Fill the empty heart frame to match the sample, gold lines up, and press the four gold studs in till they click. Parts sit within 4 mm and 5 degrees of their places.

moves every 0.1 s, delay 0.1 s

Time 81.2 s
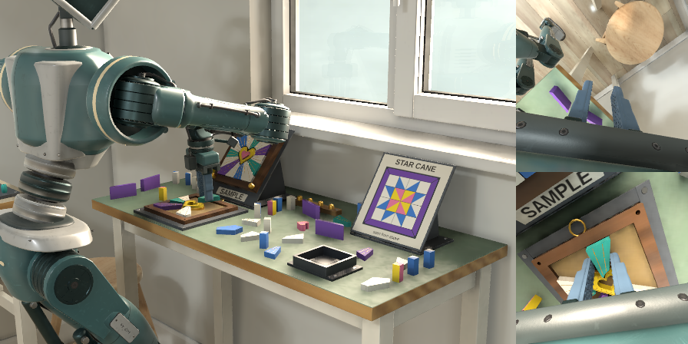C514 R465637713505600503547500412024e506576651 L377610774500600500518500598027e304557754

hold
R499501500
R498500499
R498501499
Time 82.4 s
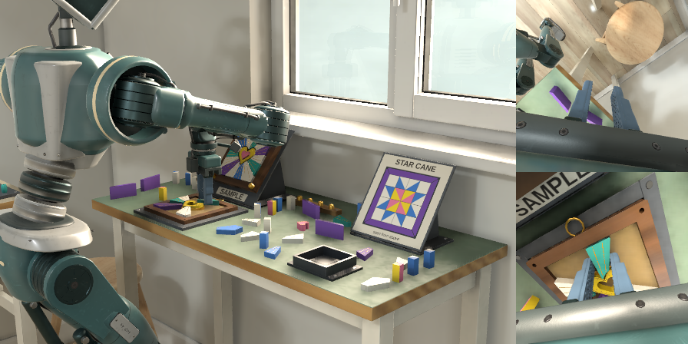C514 R464640713499600498547499412024e506578651 L377610774500600500518500598027e304557754

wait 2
R501499500
R501496500501500499500
R502491501502500496500
R502488501503500494500
R501492501503500496500
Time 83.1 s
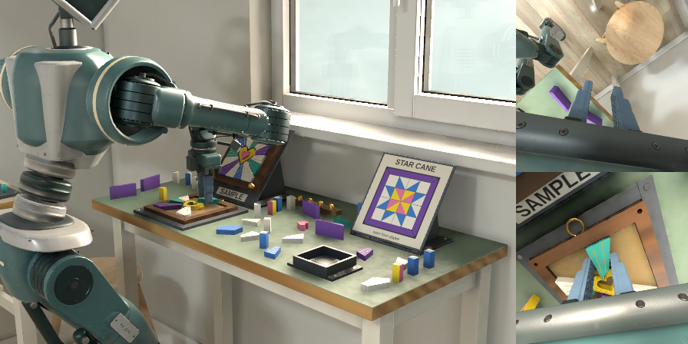C514 R465638713501600500547499412024e506577651 L377610774500600500518500598027e304557754

hold
hold
hold
R500502500504500493500
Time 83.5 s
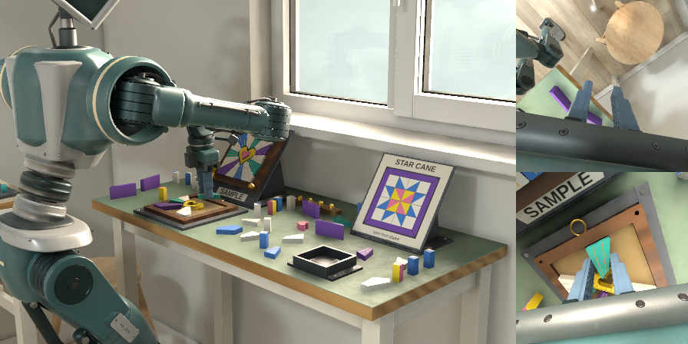C514 R465636713505600502547500412024e506575652 L377610774500600500518500598027e304557754

R500504500507500488500
R499504500505500491500
R499505500502500497500
R500505500
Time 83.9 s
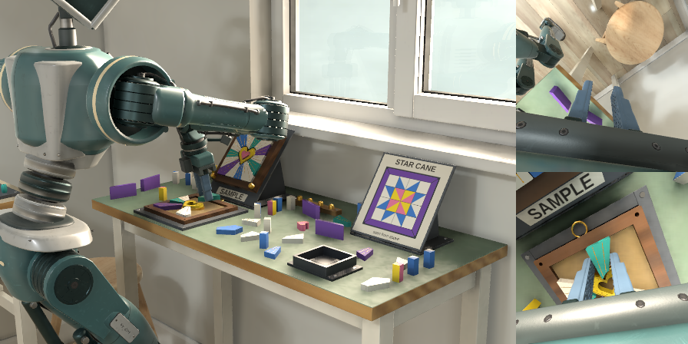C514 R465638713517598509547500412024e505575653 L377610774500600500518500598027e304557754

R500504500
R499503500
R499502499
R499501499
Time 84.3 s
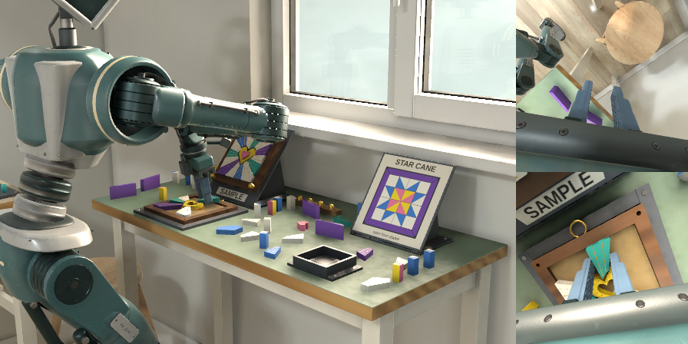C514 R465639713516598509547500412024e505576653 L377610774500600500518500598027e304557754

R498500499
R498501499500500501500
hold
R500502499498500503500
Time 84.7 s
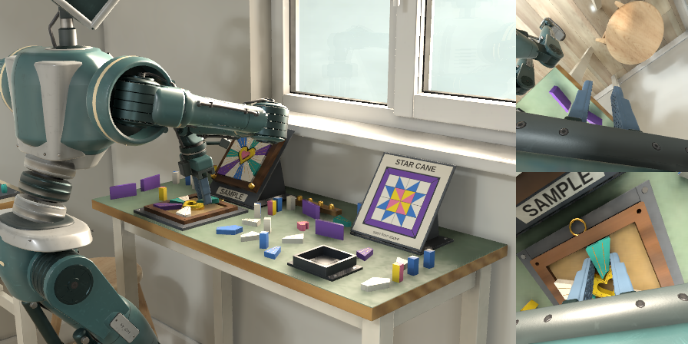C514 R464640713516598509547501412024e505576653 L377610774500600500518500598027e304557754

R500503500497500504500
R501502500498500504500
R500500501499500503500
hold
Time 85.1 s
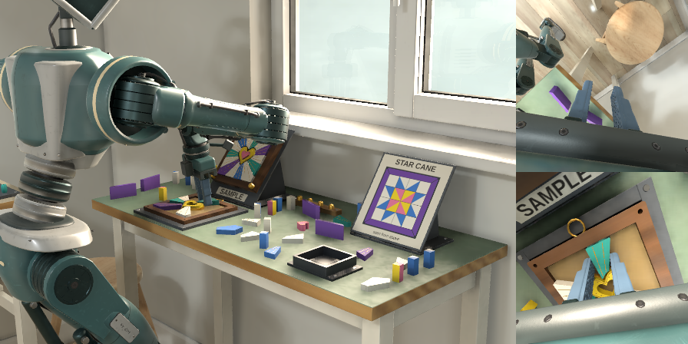C514 R464640713511599507547501412024e505577652 L377610774500600500518500598027e304557754

R500500500
hold
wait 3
R500500500500500500510
R500500500500500500505
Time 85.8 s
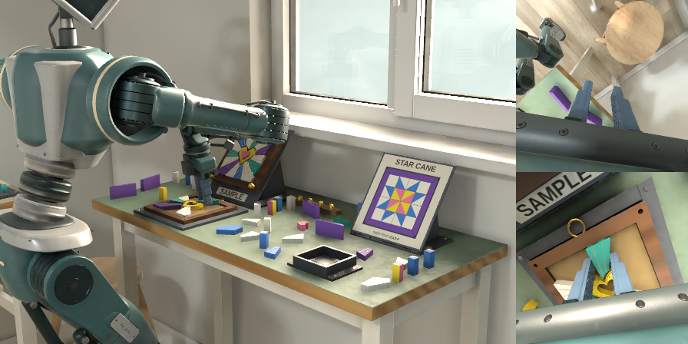C514 R464640713510599506547501412024e505577652 L377610774500600500518500598027e304557754

hold
hold
hold
hold
R502493498500501500500
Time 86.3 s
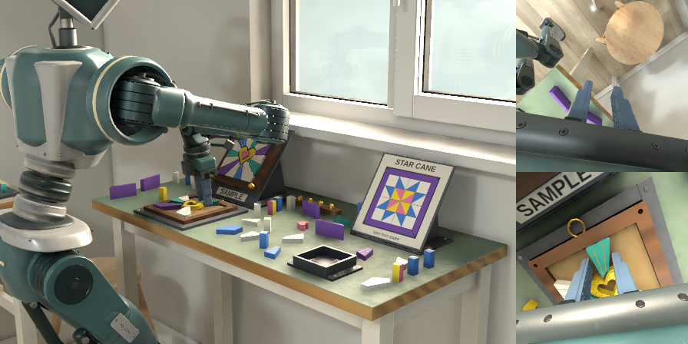C514 R464640713510599506547501412029e505577652 L377610774500600500518500598027e304557754

R505486495500504500500
R515481487500512500500
R525480478499520501504
R535486467499529501500
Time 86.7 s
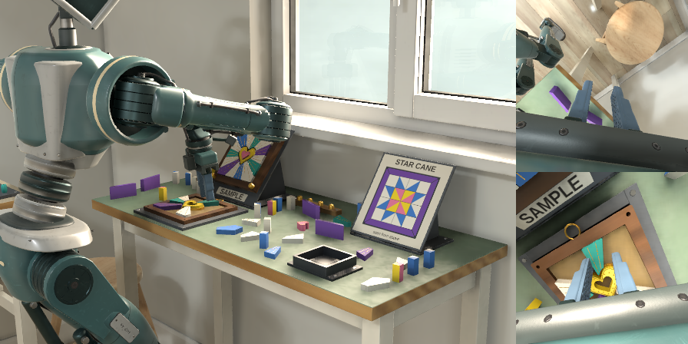C514 R466636711510599506542501409029e508575649 L377610774500600500518500598027e304557754

R542493460500536501500
R545498457500539502500
R546500457500539502500
R546501457500539502500
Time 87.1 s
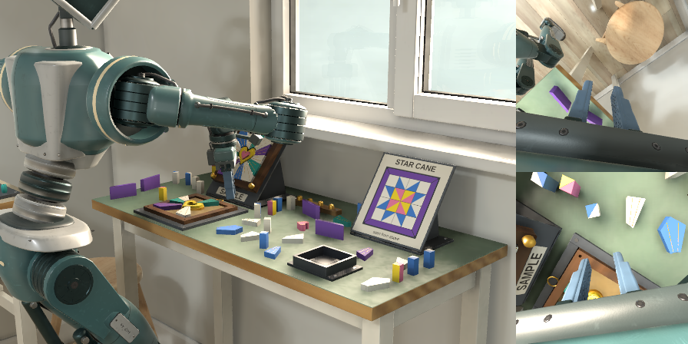C514 R484631694509600500490501401033e514572628 L377610774500600500518500598027e304557754

R545500458500539501500
R545500458500539501500
R546500458500539501500
R546500458501539501500e491488456
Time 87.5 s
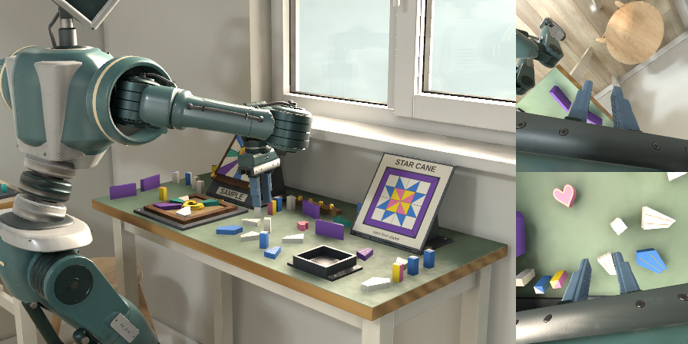C514 R502631677506600496442500419033e514571604 L377610774500600500518500598027e304557754

R546500458501539501500
R546500458501539500500
R545501458501539500500
R546500458501539500500
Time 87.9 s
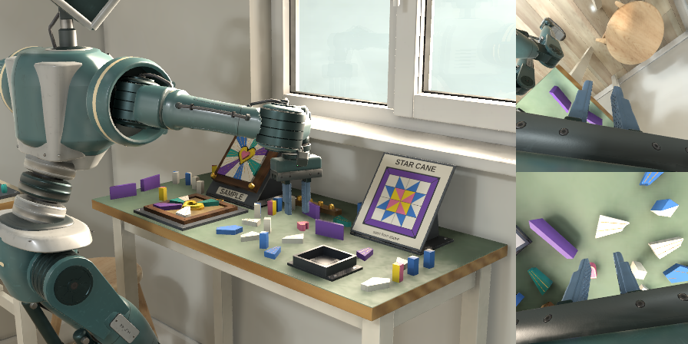C514 R524631656501600496404500473033e509566586 L377610774500600500518500598027e304558754

R546500459501539500500
R546500459501539499500
R545501460501538498500
R539503465501532499500
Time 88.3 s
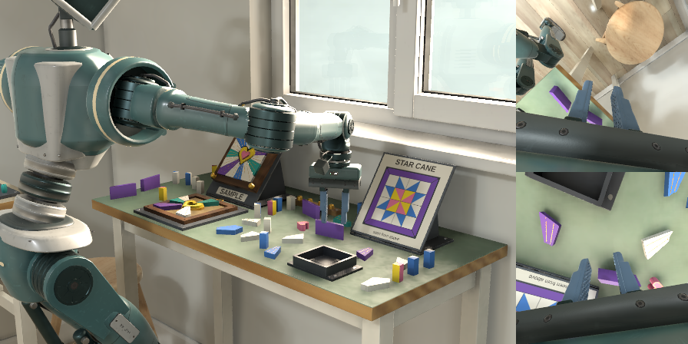C514 R544631638499600498405499532033e505565577 L377610774500600500518500598027e304558754

R531505472501525499500
R519508483500516499500
R509509492500508499500
R503506497
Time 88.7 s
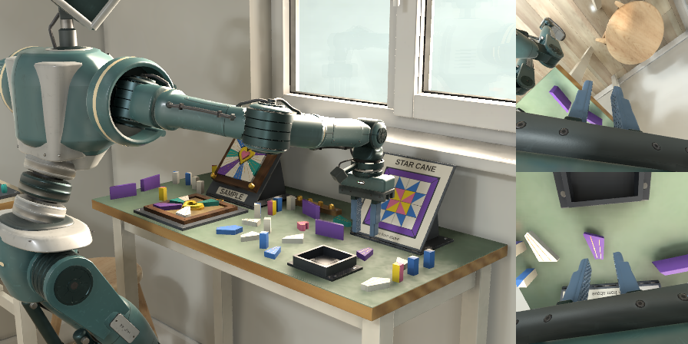C514 R557633626499600500424499565033e504565576 L377610774500600500518500598027e304558754

hold
hold
hold
R500505500
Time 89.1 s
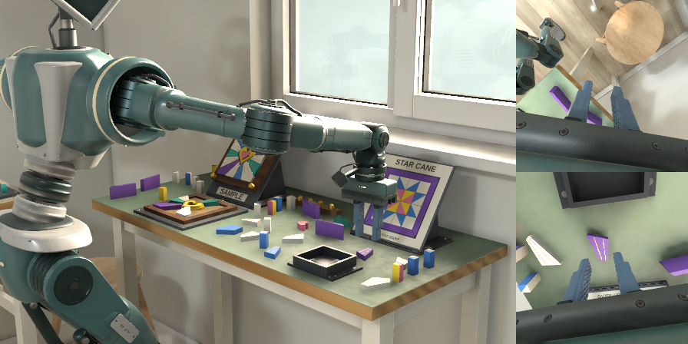C514 R558635625500600500426500567033e504565576 L377610774500600500518500598027e304558754

R499510500500501500500
R499515500
R500517500
R500515500
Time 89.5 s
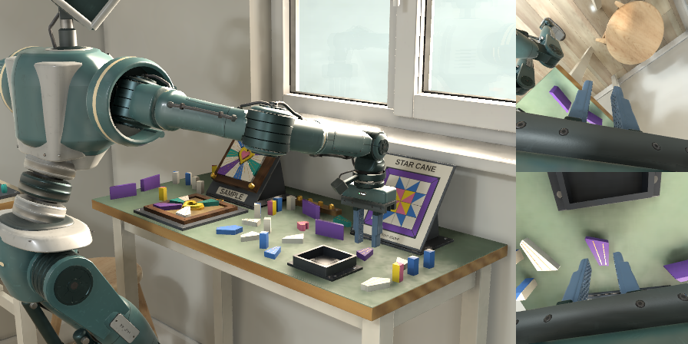C514 R558639625500600500427500568033e504566576 L377610774500600500518500598027e304558754

R500509500
R500504500
R500502500
hold
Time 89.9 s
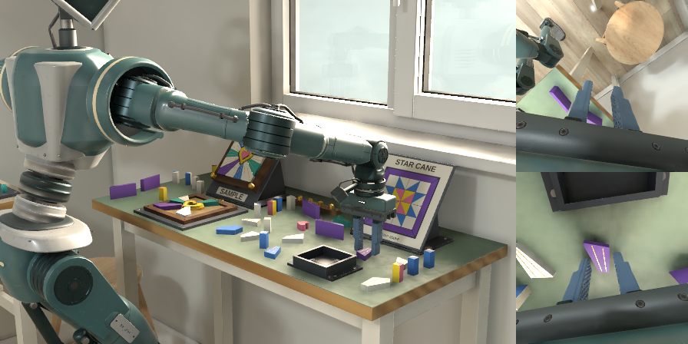C514 R558643625500600500426500568033e504567577 L377610774500600500518500598027e304558754

hold
R500499500500500500496
hold
R500500500500500500496
R500500500500500500496
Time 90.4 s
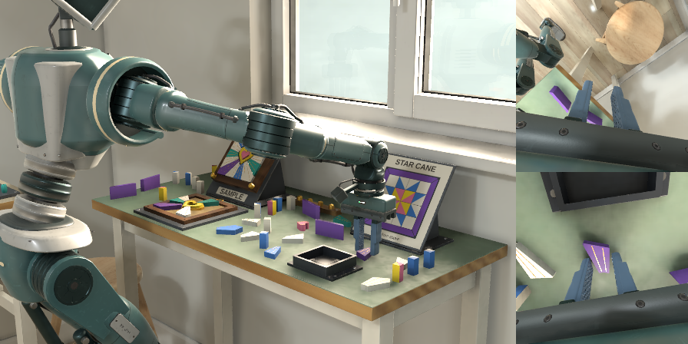C514 R558643625500600500426500568029e504567577 L377610774500600500518500598027e304558754

R500500500500500500496
R500500500500500500496
hold
R500500500500500500496
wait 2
R500494500
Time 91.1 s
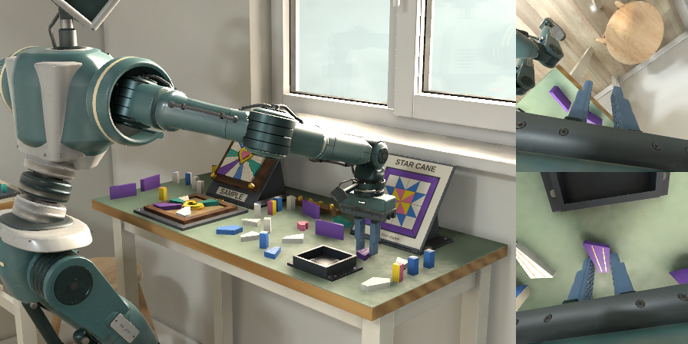C514 R558643625500600500426500568024e504567577 L377610774500600500518500598027e304558754

R500486500
R498478502500499500500
R494474505500497500500
R486475513499491500500
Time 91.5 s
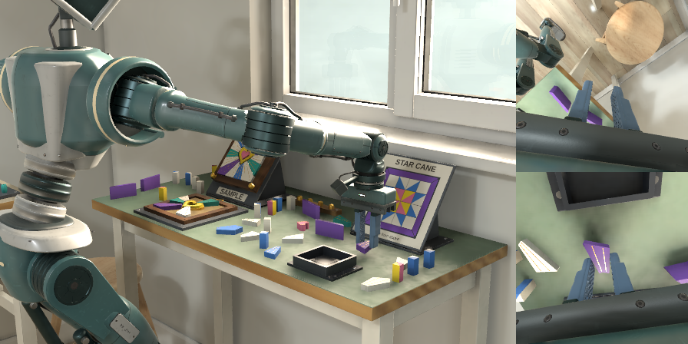C514 R558638625500600500426500567024e504566576 L377610774500600500518500598027e304558754

R476479521499485501500
R466488531499480501500e502495502
R460496538499476501500
R458499543499473501500
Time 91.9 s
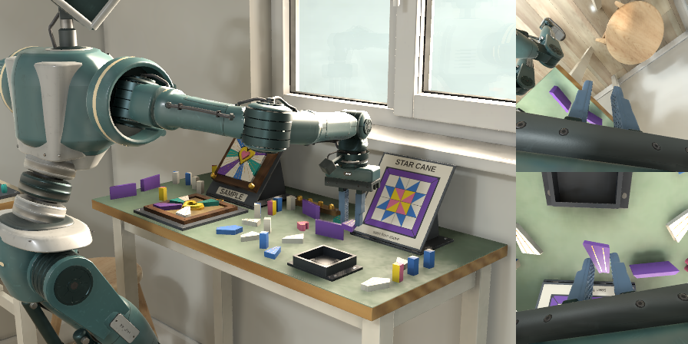C514 R550629632500600499416500555024e504564575 L377610774500600500518500598027e304558754

R458501544499473501500
R458501545500473501500
R459500545500473501500
R459500544499473501500
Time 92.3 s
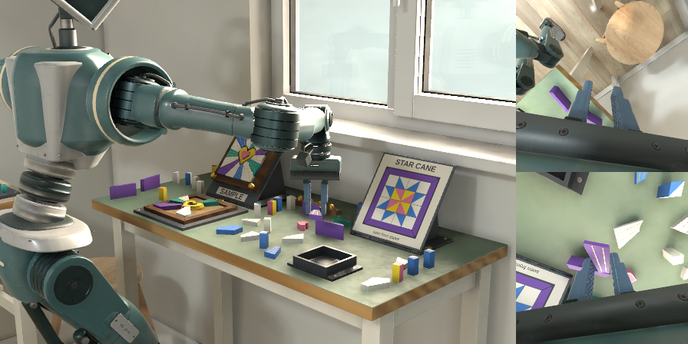C514 R530629653500600497401500513024e508566584 L377610774500600500518500598027e304558754

R459500544499473500500e513504540
R458500543499473500500e511504543
R457499542499473500500
R455500540499473500500
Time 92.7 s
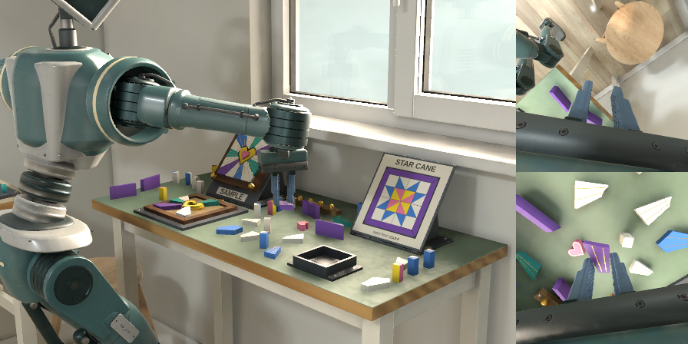C514 R514629670501600496403500477024e514568600 L377610774500600500518500598027e304557754

R453500538499473500500
R452499536500473500500
R450500534500473500500
R449500530500473500500
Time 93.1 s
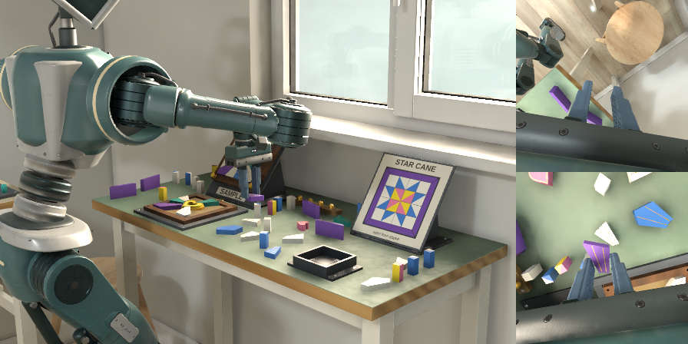C514 R492629689504600495423499436024e515572622 L377610774500600500518500598027e304557754

R450502525499475500500
R459508518500480500500
R469514513500485500500
R482515507500491500500
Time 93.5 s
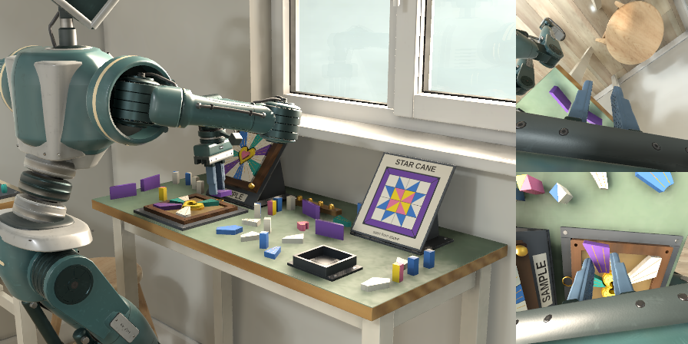C514 R473630700506600495449499414024e511574641 L377610774500600500518500598027e304557754

R493513502
R499508500
R500503500
hold
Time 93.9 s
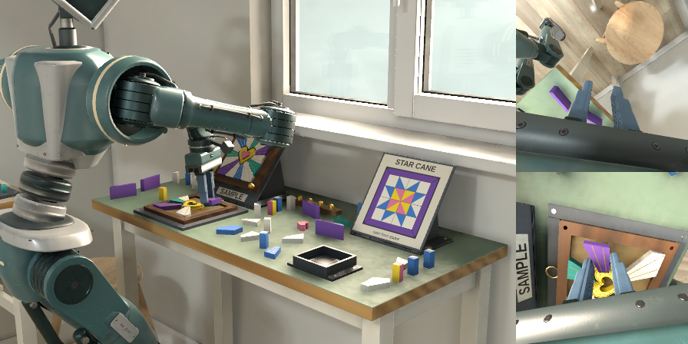C514 R466636702506600496459499409024e508577645 L377610774500600500518500598027e304557754

hold
R500503500
R500506500501500500500
R500506500
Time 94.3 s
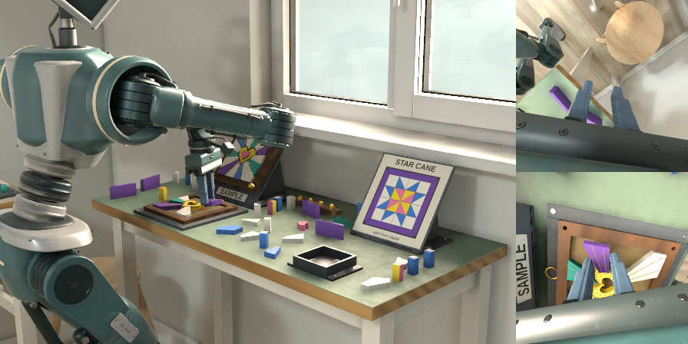C514 R466637703506600496458499409024e508578645 L377610774500600500518500598027e304557754

R500504500
R500503500
R499502500
R498500501
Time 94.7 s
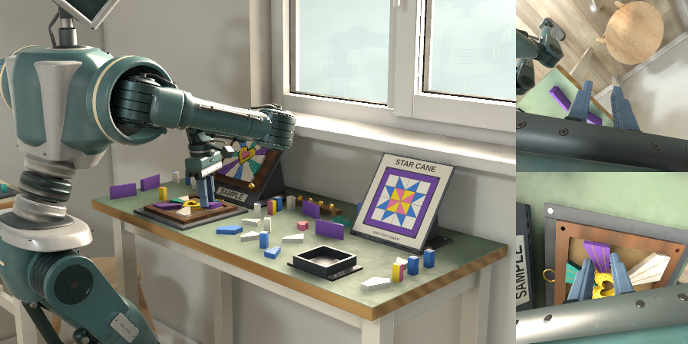C514 R466639702506600497459500409024e508579645 L377610774500600500518500598027e304557754

R498500502
hold
R499502500501500501500
R499503500502500503500
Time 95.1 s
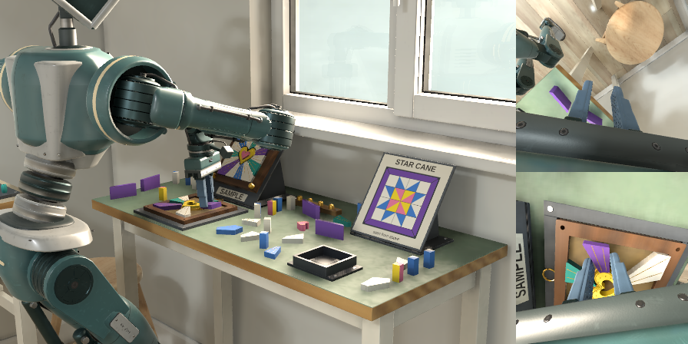C514 R466639703507600497459500409023e508579646 L377610774500600500518500598027e304557754

R500503500502500505500
R500502500502500505500
R501502499501500504500
hold
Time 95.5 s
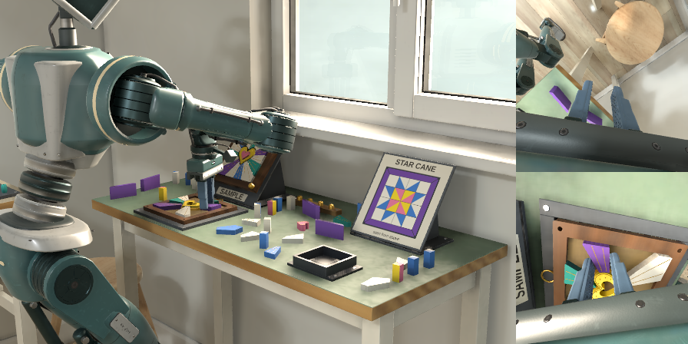C514 R466640703501600500458500409023e509580642 L377610774500600500518500598027e304557754

hold
R500500500
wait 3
R500500500500500500510
R500500500500500500505
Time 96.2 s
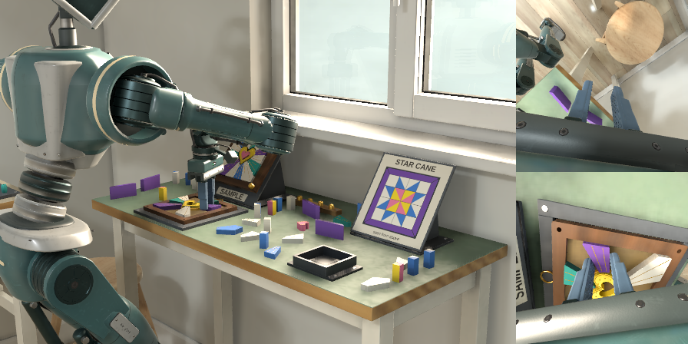C514 R466640703499600500459500409023e509580641 L377610774500600500518500598027e304557754

hold
hold
hold
hold
R502494499
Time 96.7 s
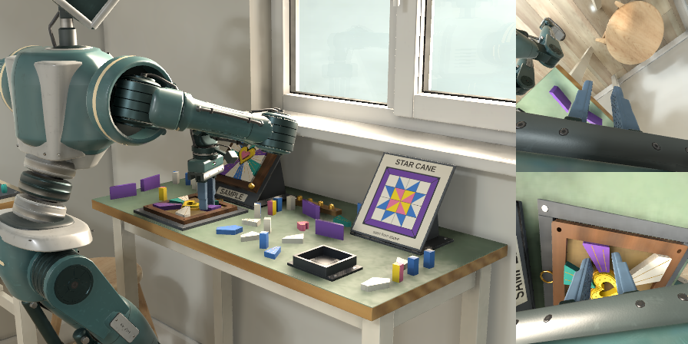C514 R466640703499600500459500409028e509580641 L377610774500600500518500598027e304557754

R506487497
R516482492500501500500
R527481486500502500509
R539485479500503500500
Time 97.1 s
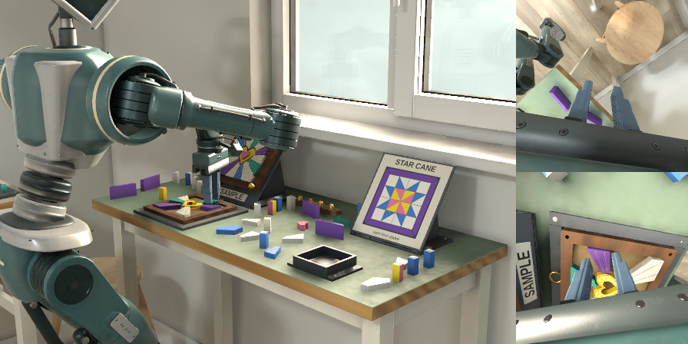C514 R469635701499600500458500409028e511577638 L377610774500600500518500598027e304557754

R548492475500503500500
R552498473500503500500
R553500472499503500500e504489457
R553500472499503499500e501490461
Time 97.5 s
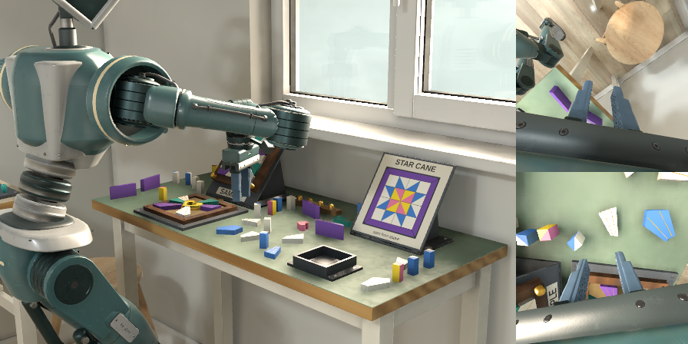C514 R491631689499600501454500411037e515573620 L377610774500600500518500598027e304557754

R554500472500504499500e499490462
R552500473500504500500
R550500474499503500500
R542502478499502500500
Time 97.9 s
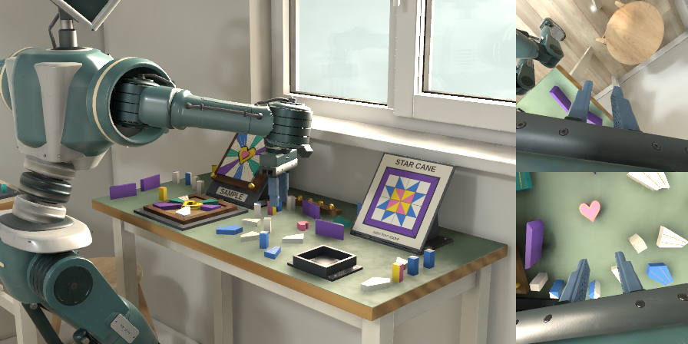C514 R512631678499600500450500414037e514569604 L377610774500600500518500598027e304558754

R531504483500502499500
R518506491
R508506496
R502504499
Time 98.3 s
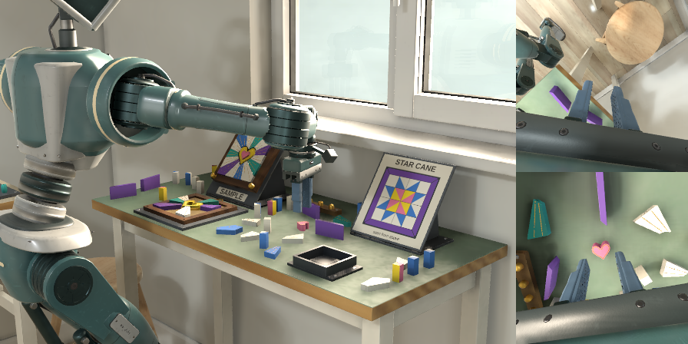C514 R526633671500600500447500415037e513568598 L377610774500600500518500598027e304558754

hold
hold
R500505501500501500500
R501510501
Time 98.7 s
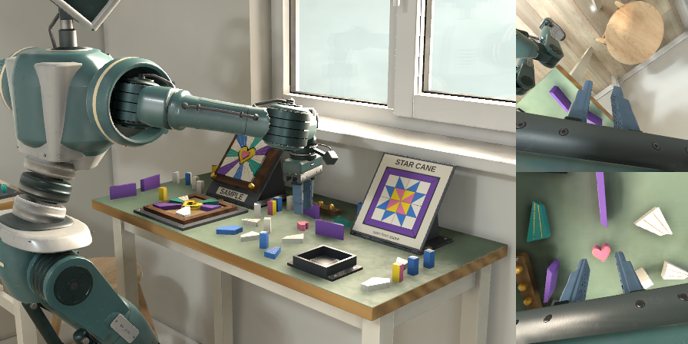C514 R526634670500600500447500415037e513568597 L377610774500600500518500598027e304558754

R500515500500501500500
R499518500
R500515500
R500509500
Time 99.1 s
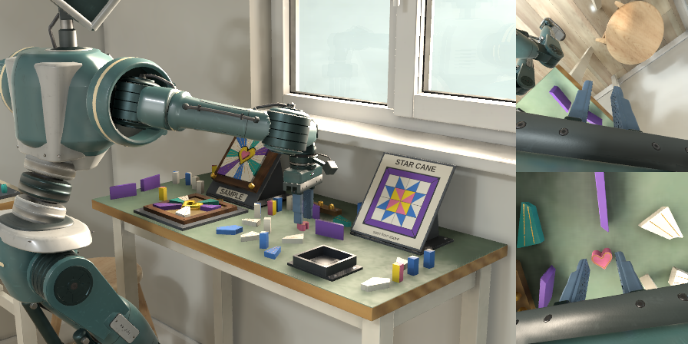C514 R526640671500600500446500416037e513570598 L377610774500600500518500598027e304558754

R500504500
hold
hold
R500500500500500500496
hold
